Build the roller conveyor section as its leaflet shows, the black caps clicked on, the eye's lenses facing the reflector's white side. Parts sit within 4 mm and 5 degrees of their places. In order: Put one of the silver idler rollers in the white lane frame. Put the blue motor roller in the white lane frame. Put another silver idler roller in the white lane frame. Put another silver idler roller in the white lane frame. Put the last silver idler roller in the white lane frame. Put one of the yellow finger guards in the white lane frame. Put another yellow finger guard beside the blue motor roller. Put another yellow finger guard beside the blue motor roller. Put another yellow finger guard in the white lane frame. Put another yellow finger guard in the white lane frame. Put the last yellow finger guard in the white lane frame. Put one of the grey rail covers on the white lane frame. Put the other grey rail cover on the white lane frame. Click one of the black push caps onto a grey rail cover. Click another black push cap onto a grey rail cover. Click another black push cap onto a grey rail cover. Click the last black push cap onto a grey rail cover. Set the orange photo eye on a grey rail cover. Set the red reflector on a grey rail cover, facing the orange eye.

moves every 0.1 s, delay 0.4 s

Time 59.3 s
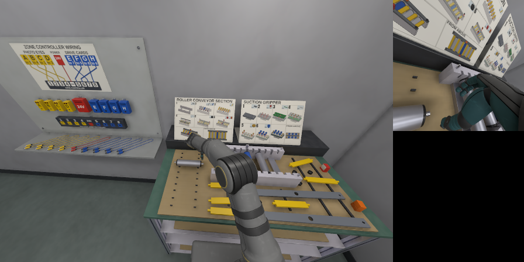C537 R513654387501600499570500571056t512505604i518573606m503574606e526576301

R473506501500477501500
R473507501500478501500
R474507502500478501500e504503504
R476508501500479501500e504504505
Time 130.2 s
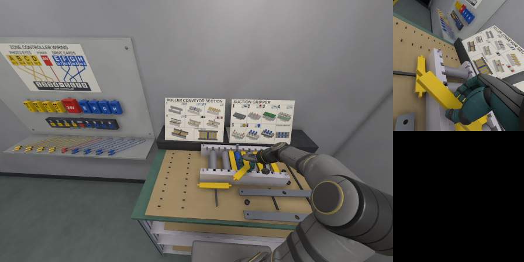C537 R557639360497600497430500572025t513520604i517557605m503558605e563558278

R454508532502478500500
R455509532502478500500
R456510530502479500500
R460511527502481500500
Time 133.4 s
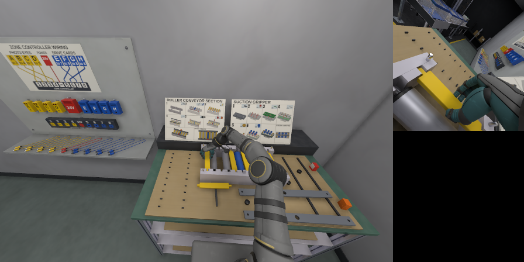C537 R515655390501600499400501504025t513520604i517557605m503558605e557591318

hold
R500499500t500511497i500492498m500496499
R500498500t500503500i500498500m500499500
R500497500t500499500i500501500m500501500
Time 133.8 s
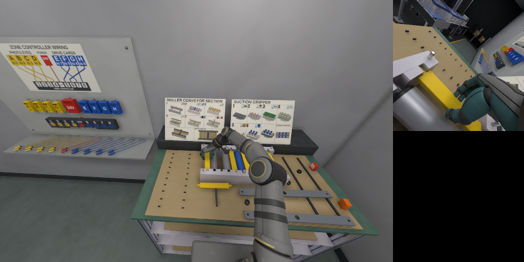C537 R516656390501600499400501504025t513520604i517558605m503558605e557591318

R501496500
R501491498500502500500t500499500i500501500m500501500
R502486496501504500500t500499500i500501500m500502500
R503483490501509500500t500495500i500506500m500505500
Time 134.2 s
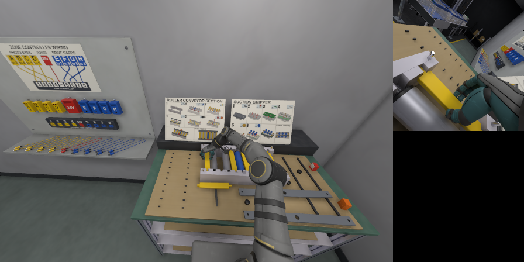C537 R515656390501600499400501504027t513519604i517558606m504559606e557591318

R504484485501514500500t500498500i500503500m500502500
R505487480501519500500t500493500i500507500m500507500
R505489478501522500500t500493500i500506500m500507500
R506491476501524500500i500506500
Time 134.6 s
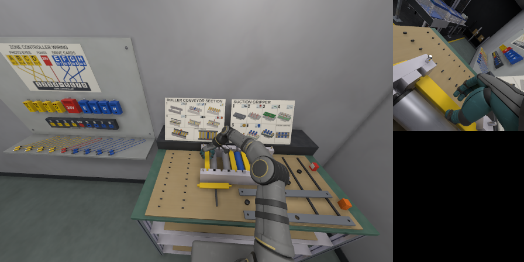C537 R516653389501600500400501507029t513518604i517560606m504561606e557589317

R506492475501524500500
R507494475501524500500
R506495476501524500500
R506496476501524500500
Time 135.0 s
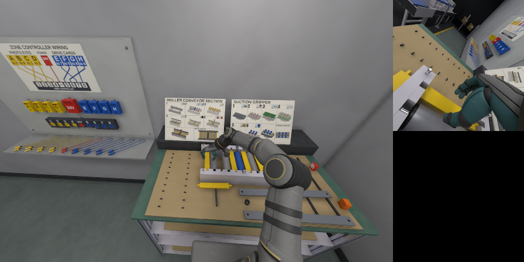C537 R517648382501600501406501533045t512510604i517568606m504569606e561573305

R506496476501524499500
R506497476501523499500
R506497476500523499500
R506498476500523499500
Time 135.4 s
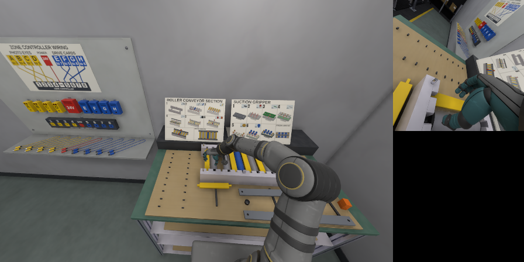C537 R519646374502600502419500558048t512509604i517569606m504570606e558564294

R506499476500524499500
R506500476501524499500
R506501476501524499500
R506503477500523498500
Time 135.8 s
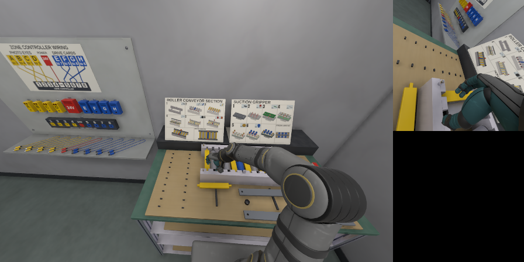C537 R521645364503600502441500581048t512509604i517569606m504570606e549555279

R506504477500522498500
R505505478500521499500
R505506480501521499500
R505509481500520499500
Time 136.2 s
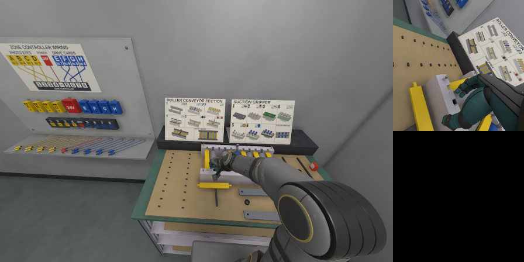C537 R523645357505600502463500593048t512509604i517569606m504570606e542552272

R505513483500519499500e477501490
R505516486500516499500e472503495
R504520490500512500500e468505501
R502519494500507500500e472506505
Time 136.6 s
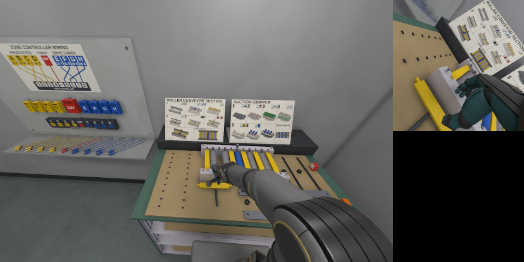C537 R524647349507600501487500599048t512509604i517569606m504570606e536550264

R501513497
hold
hold
hold
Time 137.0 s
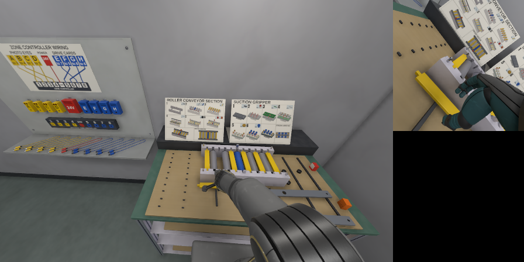C537 R526653344508600500506500600048t512509604i517569606m504570606e525552262

hold
Rt513507501i501508499m500503500
Rt536526495i502524495m500513501
Rt546545481i504541485m500541494
Rt534559466i504542478m500548487
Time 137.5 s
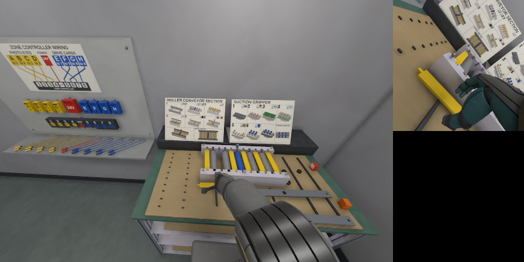C537 R526655344508600500507500600048t512509604i517569606m504570606e523552263

Rt502559462m500540484
Rt490540472i502521483m500526485
Rt486522484i501511492m500523485
Rt494505497i502507495m500515490
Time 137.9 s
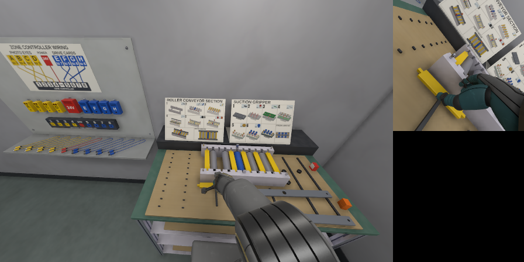C537 R526655344508600500507500600045t553537597i520596600m503594606e523552263

Rt495495507i502501500m500480502
Rt491487514i503496503m500440485
R501498506501500500500t483483514i502493504m500433457
Rt483486510i502496503m501450451
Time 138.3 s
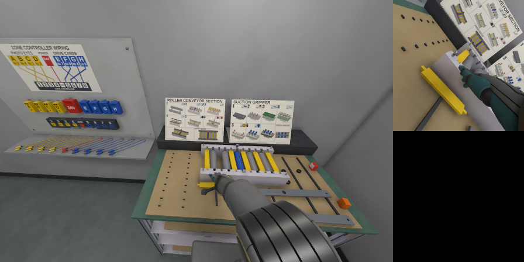C537 R526655343508600498507501600004t550586562i520603595m504603605e523552264

Rt487491504
Rt493497500i502499501m500498486
Rt497498500i502498501m500500494
R500501501t499498500m500501495
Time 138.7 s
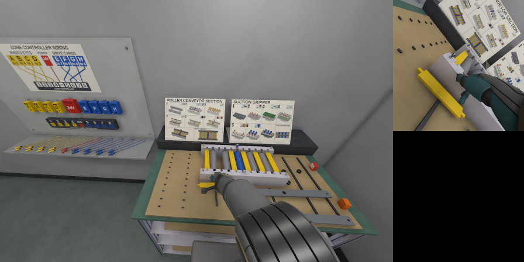C537 R526655344508600500507499600000t537573577i521595600m504539581e523552263

R499509500t500498501i501499500
R499518499
R500527499
R500531500
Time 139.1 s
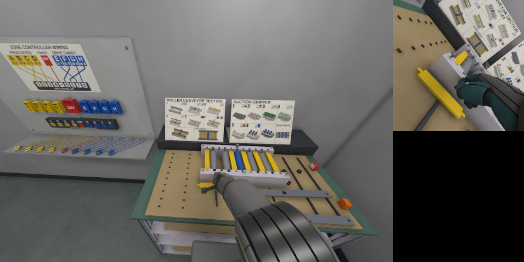C537 R526655344508600500507500600000t527567579i524592602m505533556e523552263

R501528501
R501521500
R501512500
R501505500
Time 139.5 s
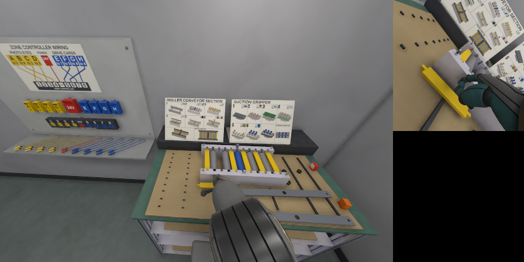C537 R525661344509600500507500600000t528566579i524592602m505534554e515555265

hold
hold
R501499502
hold
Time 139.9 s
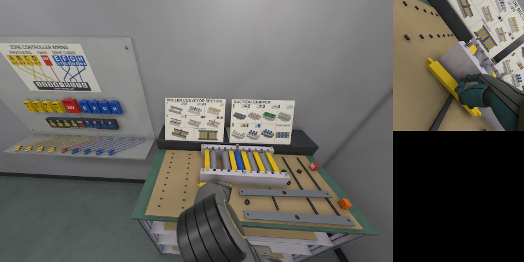C537 R525668343509600500507500600000t528566579i524592602m505534554e504562270

R501500503
R501502502
hold
R500502501
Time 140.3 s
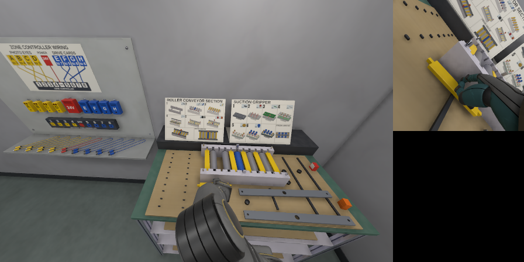C537 R525668344508600500507500600000t528566579i524592602m505534554e503562270

R500501499499500500500
R500500497498500500500
R500499494497500500500
R501499491496500501500i500499501
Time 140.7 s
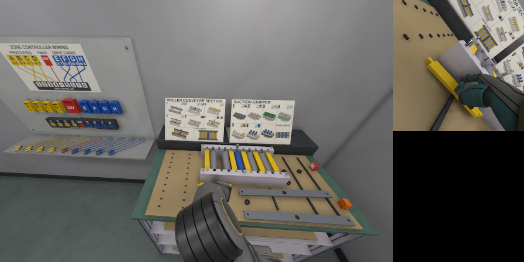C537 R525668344508600500507500600000t528566579i524592602m505534554e503562271

R500498488494500501500
R500498486493500501500
R500498485493500500500i499496502
R501499485493500500500
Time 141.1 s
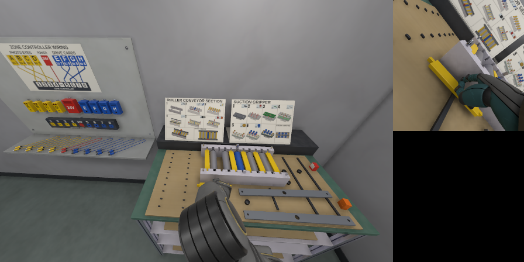C537 R525668343508600498507502600000t528566579i524594601m505534554e504561271

R500499487494500500500i499494502
R501498490495500500500
R501495494i500493502
R501491497499500500500
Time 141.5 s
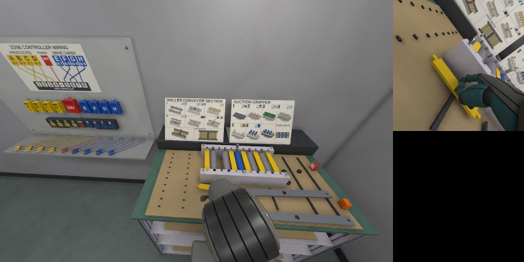C537 R525668338507599491507508599000t528566579i524595601m505534554e513557270

R501484503502500500500
R501478509505500500500i500501500e522493488
R501476514506500500500i500503499e520494489
R502477517507500499500e514496491
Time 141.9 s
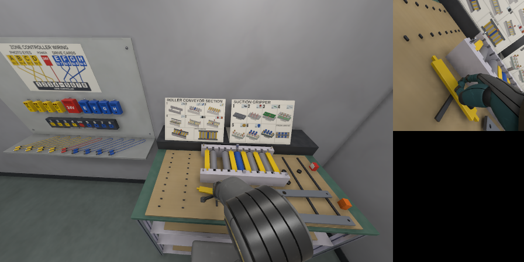C537 R525666335507599487507513599000t528566579i524591602m505534554e521554269

R502482515506500499500
R501487511505500499500
R501493505503500500500
hold
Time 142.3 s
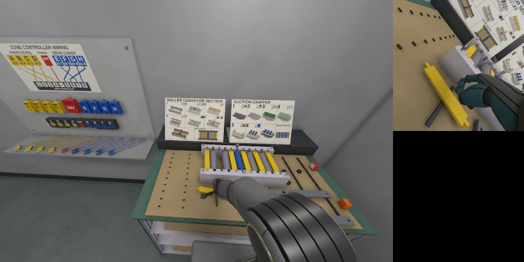C537 R525659338507599492507507599000t528566579i524591602m505534554e528551265

hold
hold
hold
hold
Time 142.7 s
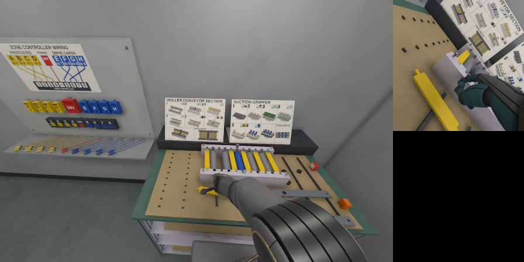C537 R525655342508600498507502600000t528566579i524592602m505534554e529551263

hold
R501501501
hold
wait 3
Rt500498502m500500501
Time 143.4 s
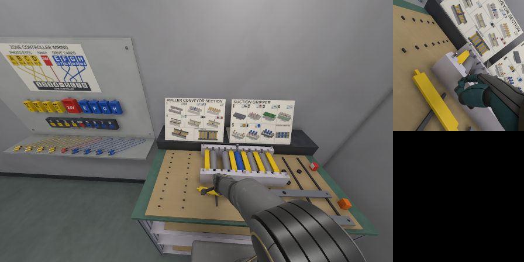C537 R525655342508600498507502600000t528566579i524592602m505534554e528551263

Rt499486514i498500501m500499510
Rt495463525i496498502m500509534
Rt491441524i494497502m499535548
Rt488437513m499554541
Rt489453502m499549521
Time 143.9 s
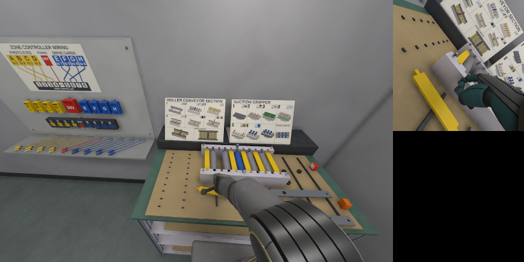C537 R525655342508600498507502600000t528565580i524592602m505534554e528551263

Rt492474496m499529504
Rt496489497m500512499
hold
hold
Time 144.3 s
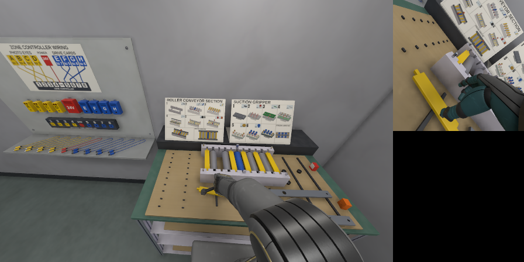C537 R525655342508600498507502600060t518507607i518590604m504570605e528551263

hold
hold
hold
hold
hold
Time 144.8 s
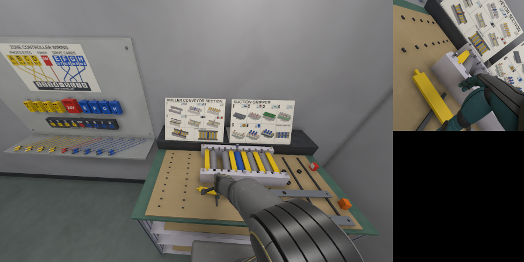C537 R525655342508600498507502600081t513489603i518589604m504589605e528551263

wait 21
R500500500500501500500t500510501i500490501m500494500
R500501501t500515501i500485501m500489500
R499501501500502500500t500515501i500485501m500487500
R499502502500503500500t500513500i500487500m500487500
R498502503500505500500t500506500i500494500m500488500
R497503503501506500500t500506500i500494500m500495500
R496503504501507501500t500505500m500495500
R496504504501507501500t500503500i500498500m499500500
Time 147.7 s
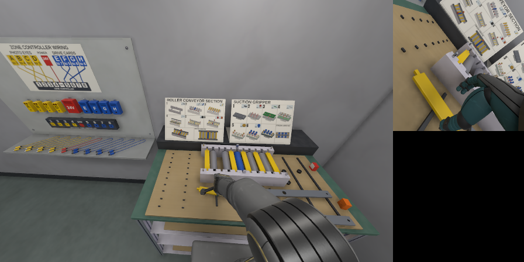C537 R525656342508600498509502600060t513503604i518575605m504578605e527551263

R496504504500507501500t500508500i500495500m500498500
R497504503500506500500t500499500i500499500m499500500
R497503503500506500500t500506500i500496500m500497500
R497503502501505500500t500498500i500501500
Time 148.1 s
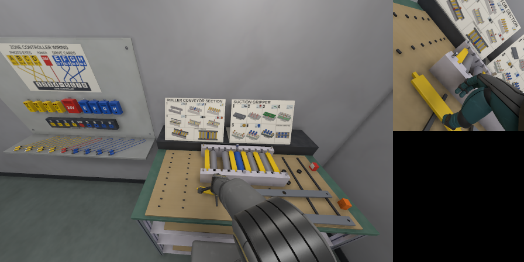C537 R523657343508600498516501599046t513511604i518568605m504570605e522552264

hold
R500501501
hold
hold
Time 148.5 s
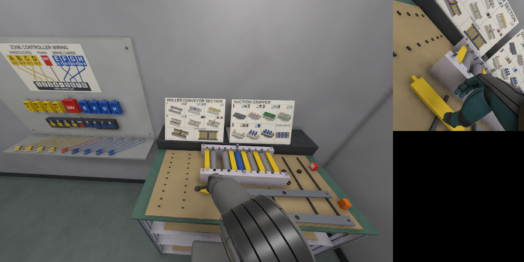C537 R522658344507600498523501597040t513514605i518565605m503568605e518554265

hold
hold
hold
hold
R501499501
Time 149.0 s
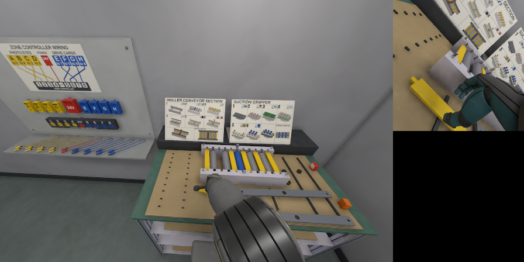C537 R522658344507600498525500597041t513512604i518566605m503567605e516554265

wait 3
R500507501
R500514501
R500522501
R501524500t500503500i500497500m500497500
R501522500i500498500m500499500
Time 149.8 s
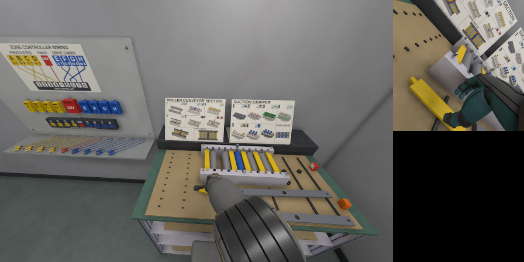C537 R522659344507600498525500597041t513512604i518566605m503567605e516555266

R501518500t500509499i500495500m500498500
R501511501t500501500i500499500
Rt500507499i500495500m500497500
Rt500497500i500501500m500499500
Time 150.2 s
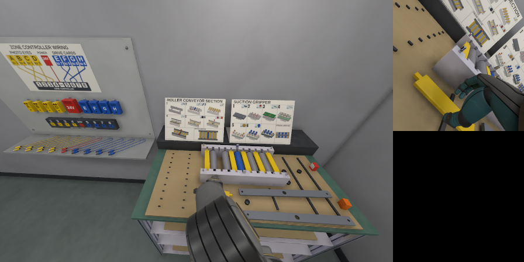C537 R522666344507600498525500597038t513514605i518564605m503565605e504561268

Rt500501500i500498500m500498500
Rt500503500i500495500m500495500
Rt500503500i500495500
Rt500504500i500495500m500495500
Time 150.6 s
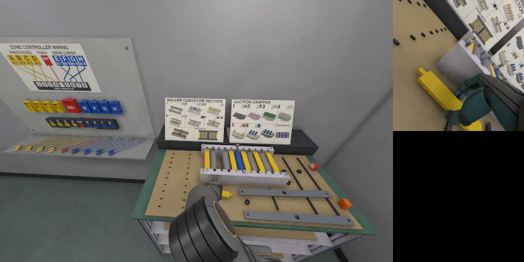C537 R522669345507600498525500597031t513518604i518561605m503563605e501564269

Rt500498500i500501500m500498500
Rt500506499i500496499
Rt501512497i500492498m500498499
Rt501518496i499489497m500496498
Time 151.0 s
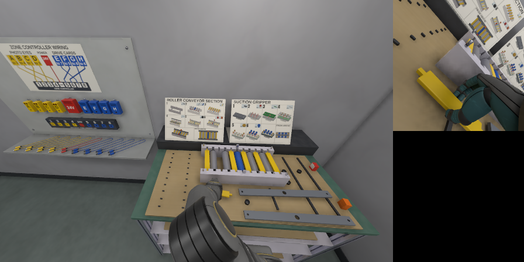C537 R522669345507600498525500597028t513519604i518559606m503559605e501564269

Rt501516496
Ri499489497m500495498
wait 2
R501492500
R501482500
R501469500
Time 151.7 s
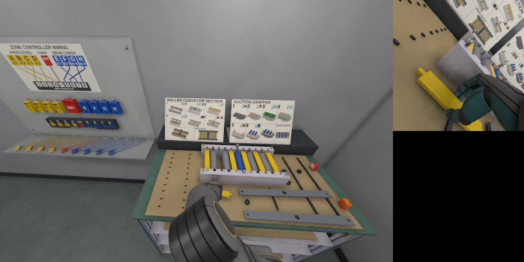C537 R522669345507600498525500597025t512521604i517558605m503559605e500564269

R501461501e561469488
R501458501500501500500e572471489
R501462500499501500500e584478498
R501463501499502500500e589488504
R504463508500506500500e568496505
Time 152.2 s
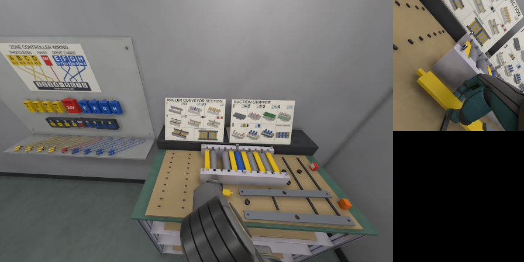C537 R522664345507600498525500597025t512520604i517558605m503559605e507559267

R507462516501514500500
R508470522500520501500
R508480524500523501500
R508487526501523501500
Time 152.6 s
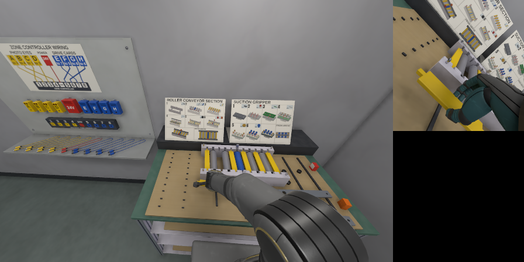C537 R521651345507600497526501597025t512520604i517558605m503559605e534551266

R508492527502523501500
R508496527501523501500
R508500527501523501500
R509501526501523501500
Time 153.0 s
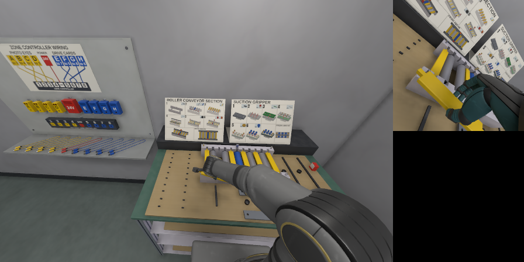C537 R525641348506600496543501590025t512520604i517558605m503559605e538551264

R509502526501523501500
R509503526501523501500
R509504526502523501500
R509505525502523501500
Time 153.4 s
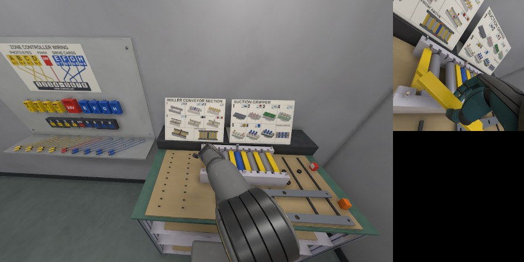C537 R527638360504600496567500574025t512520604i517558605m503559605e516555270

R509506525502523501500
R509507525502522501500
R509508526502522500500
R509509525501522500500
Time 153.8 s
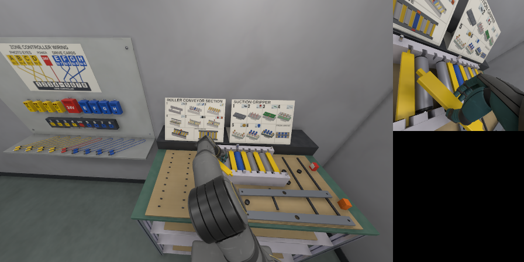C537 R529639368502600497585500553025t512520604i517558605m503559605e506563281

R509509525501522500500
R509510523501521501500
R507510520502518501500
R506511515501514500500
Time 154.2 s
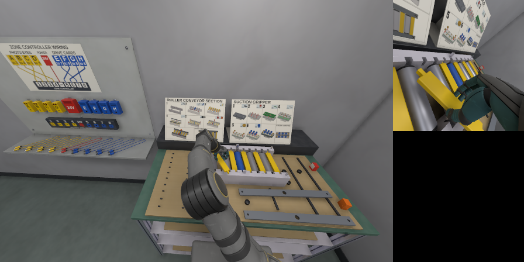C537 R533642378500600499597500524025t512520604i517558605m503559605e502576296

R504510512501511500500
R504508507501507500500
R502504504
hold
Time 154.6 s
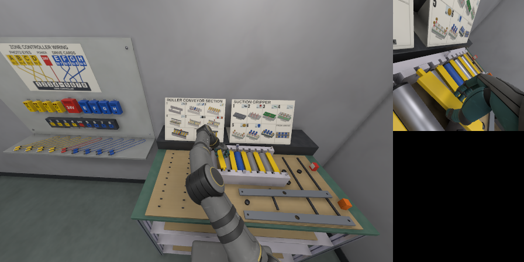C537 R535646387500600499600500505025t512520604i517558605m503559605e507586305

hold
hold
R501501499501500500500
R501503499502500501500
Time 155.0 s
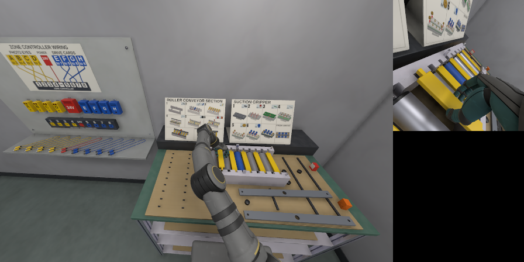C537 R536649390500600500600500495025t512520604i517558605m503559605e510592310

R501504499503500501500
R501505500
R501506499
R501507500500500500500
R501507500
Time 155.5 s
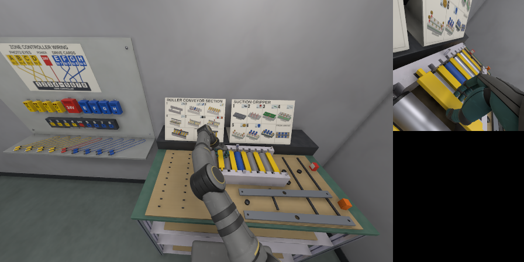C537 R536649390499600502600501495025t512520604i517558605m503559605e509591310

R501507500
R500506500
R500506500
R501506500
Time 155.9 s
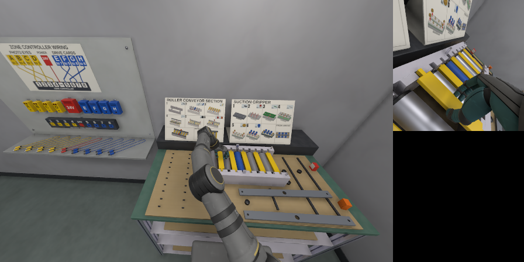C537 R536652390499600503600501495025t512520604i517558605m503559605e508591309

R501507500
R501506499
hold
R501501500
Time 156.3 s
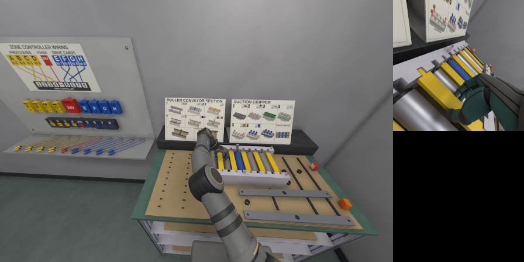C537 R536654390499600503600501495025t512521604i517558605m503559605e508592310

R501500500
hold
hold
hold
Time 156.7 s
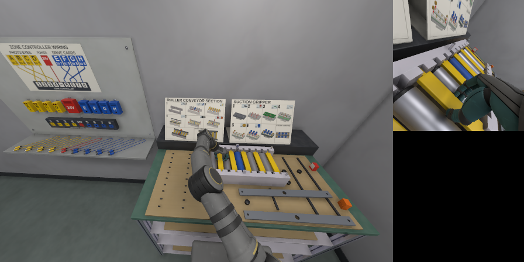C537 R536656390499600503600501495025t512520604i517558605m503559605e508593310

R501498500t501513497i500490498m500496500
Rt500506499i500496499m500498500
R501497500t500499500i500501500m500501500
R501496500t500501500i499500500m500500499
R501489500t500499500i500501500m500501499
R503481498500499500500t500499500i500501500m500501500
R508472493500496500500t500497500i500503500m500504500
R516467486500492500500m500502500
